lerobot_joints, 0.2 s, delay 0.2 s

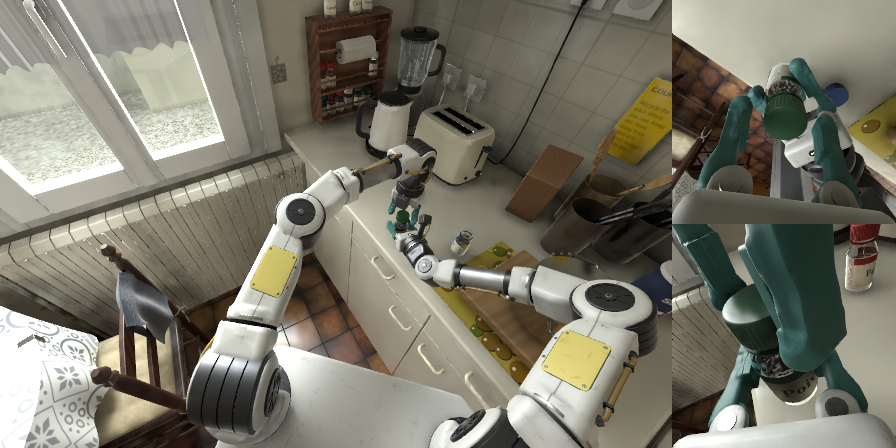R joints 42 76 57 112 -24 -41 131, 583 -23 70, 86 47 -21, 49 -87 0, 37. L joints 6 75 79 52 109 -90 -156, 574 -27 124, 0 -1 -100, -36 -93 1, 53. Torso joints 704. Camera 20 19 693, 63 17 -76, 26 -97 0
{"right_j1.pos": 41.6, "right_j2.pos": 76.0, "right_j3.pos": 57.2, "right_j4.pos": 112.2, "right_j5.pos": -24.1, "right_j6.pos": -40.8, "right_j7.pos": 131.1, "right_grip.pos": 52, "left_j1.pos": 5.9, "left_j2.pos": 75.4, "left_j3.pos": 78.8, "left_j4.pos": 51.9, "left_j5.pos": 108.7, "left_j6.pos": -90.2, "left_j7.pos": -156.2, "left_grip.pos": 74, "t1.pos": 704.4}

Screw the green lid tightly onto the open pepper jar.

{"right_j1.pos": 41.7, "right_j2.pos": 76.0, "right_j3.pos": 57.2, "right_j4.pos": 112.3, "right_j5.pos": -24.3, "right_j6.pos": -40.7, "right_j7.pos": 131.2, "right_grip.pos": 40, "left_j1.pos": 5.3, "left_j2.pos": 73.6, "left_j3.pos": 79.0, "left_j4.pos": 50.7, "left_j5.pos": 109.8, "left_j6.pos": -91.9, "left_j7.pos": -148.5, "left_grip.pos": 75, "t1.pos": 704.5}
